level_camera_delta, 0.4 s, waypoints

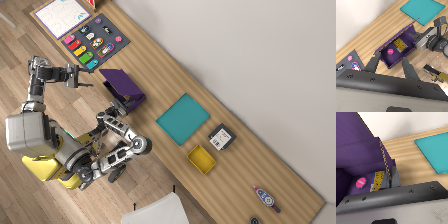R -220 1014 337, 66 42 63, 70 -2 -72, 3. L -408 844 404, 64 74 21, -10 35 -93, 60. Base. Camera 1130, 0 97 25, 100 0 0

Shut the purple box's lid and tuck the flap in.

R501502500499500501501 L528475502509530513500 B500500500
